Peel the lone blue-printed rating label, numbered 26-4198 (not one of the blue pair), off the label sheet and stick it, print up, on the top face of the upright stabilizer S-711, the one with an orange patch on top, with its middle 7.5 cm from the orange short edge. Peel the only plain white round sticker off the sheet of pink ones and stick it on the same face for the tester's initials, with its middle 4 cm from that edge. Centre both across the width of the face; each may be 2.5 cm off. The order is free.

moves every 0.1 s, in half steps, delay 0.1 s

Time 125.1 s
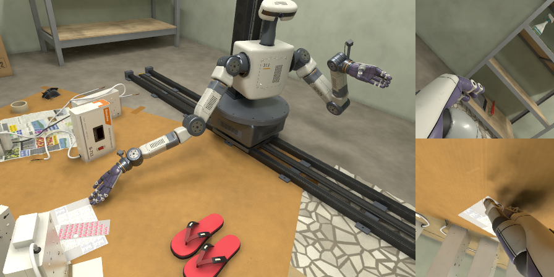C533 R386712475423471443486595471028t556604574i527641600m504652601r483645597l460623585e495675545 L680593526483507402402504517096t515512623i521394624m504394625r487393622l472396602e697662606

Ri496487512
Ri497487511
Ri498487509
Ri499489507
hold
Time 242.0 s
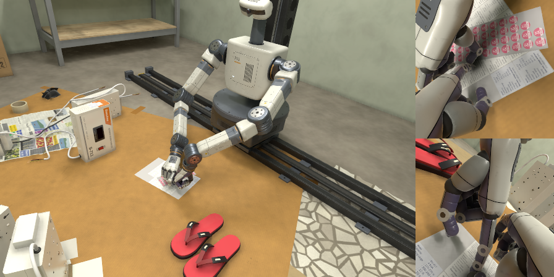C533 R473735501492593463482462409028t516517606i516576608m507543574r490540566l479539560e477675620 L496732492538590481581457460000t533422595i526357597m505460564r490462559l478462555e566642508

R502500506 Li501501502
R500500507 Li501500500
R499500506 Li500499500
L499500498
Li499500500
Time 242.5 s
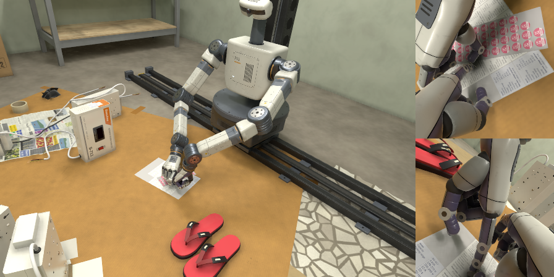C533 R473735502492593463482462409028t517517606i516576608m507543574r490540566l479539560e477676621 L495732492538590481581457460000t533422595i527357597m505460564r490462559l478462555e566642508

hold
hold
hold
R502502499
R500504497503500498500
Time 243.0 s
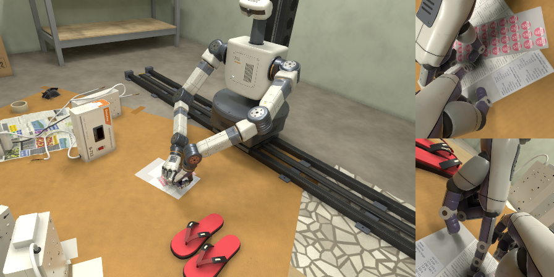C533 R473735503492593463482462409028t517517606i516576608m507543574r490540566l479539560e477676622 L495732492538590481581457460000t533422595i526357597m505460564r490462559l478462555e566642508

R502506496508500497500
R502508496515500497500
R502510496522500497500
R500512497525500494500
R503510498528500495500
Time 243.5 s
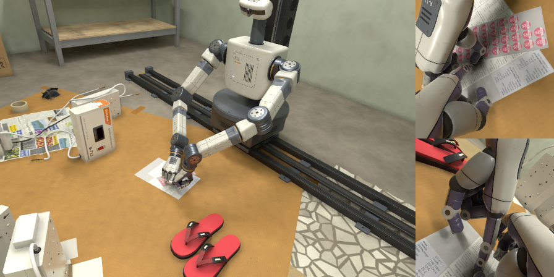C533 R474737502494596472481471406027t517517606i516576608m507543574r490540566l479539560e474672617 L495732492538590481581457460000t533422595i526357597m505460564r490462559l478462555e566642508

R503510498528500495500
R503508498525500494500
hold
R503502500506500498500
R500500500
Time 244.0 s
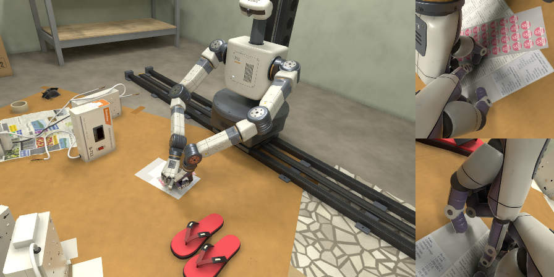C533 R474739503498600492480492402027t517517606i516576608m507543574r490540566l479539560e473664607 L495732492538590481581457460000t533422595i526357597m505460564r490462559l478462555e566642508

hold
hold
R502502510503500500500t500501500i501497500
R503504522506500498500t500505500i501495500
Ri500495500
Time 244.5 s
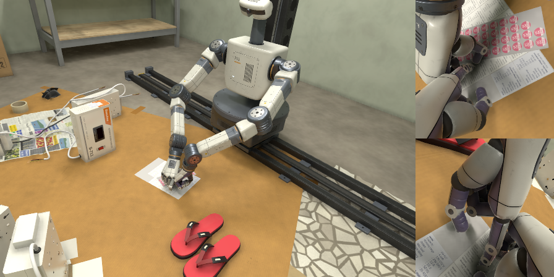C533 R475739503499600493480493402027t517518606i516576608m507543574r490540566l479539560e473664608 L495732492538590481581457460000t533422595i526357597m505460564r490462559l478462555e566642508

R500500507i500495500
Rt500502500i500495500
hold
Rt500498500
Rt500504499i501493498m500500499r500501498l500501499
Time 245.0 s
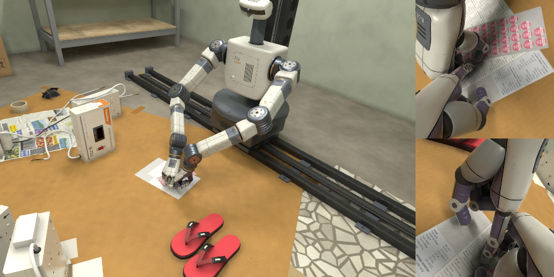C533 R475739506500600495480495402017t516523606i517567608m507543574r490540566l479539560e472664609 L495732492538590481581457460000t533422595i526357597m505460564r490462559l478462555e566642508

Rt501500500i500499500r500500499
R499500498t501504500i500501500m500500501r500500501l501500500
R499500496t500500501r500500501l500500501
Rt500503500
hold
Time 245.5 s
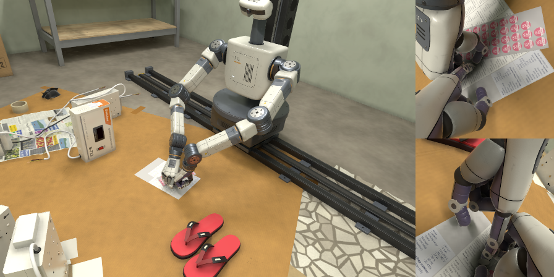C533 R475739505500600495480495402014t517525607i517566608m507543575r490540566l479539560e472664609 L495732492538590481581457460000t533422595i526357597m505460564r490462559l478462555e566642508

hold
hold
L501500502
R500500503 L501498504
L501498504
L501498504
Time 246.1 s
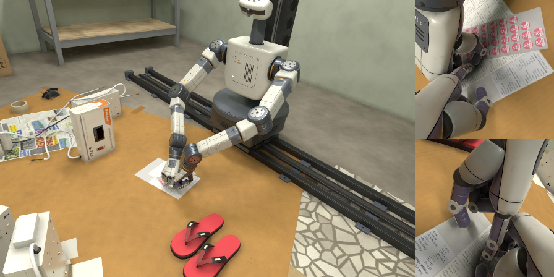C533 R475739505500600495480495402013t517527606i517566608m507543575r490540566l478539560e472664609 L495732493538590481581457460000t533422595i526357597m505460564r490462559l478462555e566642508

hold
hold
hold
L502498496
L504496492
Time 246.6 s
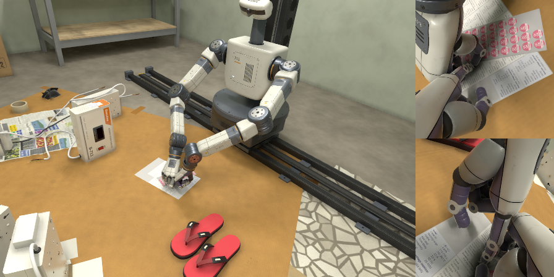C533 R475739505500600495480495402013t517527606i517566608m507543575r490540566l478539560e472664609 L496731493538590480581457460000t533422595i526357597m505460564r490462559l478462555e566641507

L516488488
L531478488e534476471
L548466488e554464459
L555462491e563462458
L539474492
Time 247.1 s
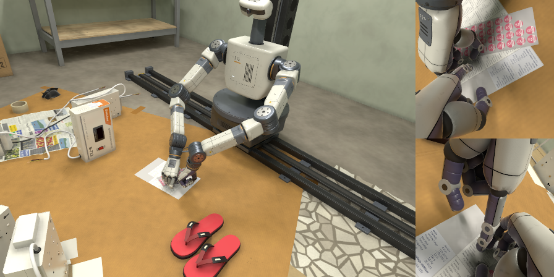C533 R475739505500600495480495402013t517527606i517566608m507543575r490540566l478539560e472664609 L501727491538590480581457460000t533422595i526357597m505460564r490462559l478462555e573637502

L517490496
hold
hold
hold
R501500504t500504500i500495500
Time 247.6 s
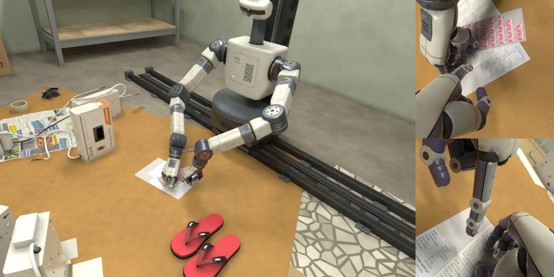C533 R475739505500600495480495402013t517527606i517566608m507543575r490540566l478539560e472664609 L506724490538590480581457460000t533422595i526357597m505460564r490462559l478462555e579634499

R500500507
R501502509i501495500
R502500506t501502500i501495500
R501500504t500502500i500495500
R501500504t500502500i500495500
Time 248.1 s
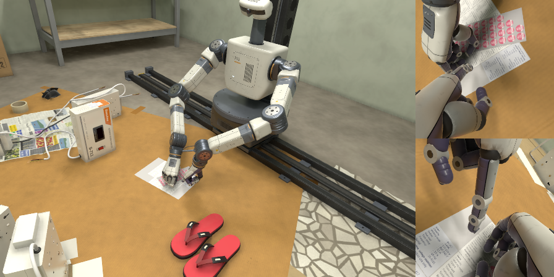C533 R475739507500600495480495402005t518532606i518559608m507543575r490540566l478539560e471665610 L506724490538590481581457460000t533422595i526357597m505460564r490462559l478462555e578634499

R501500504t500503500i501495500
R501500504t500504500i501495500
R501500504i501495500
Rt500503500
Rt500503500
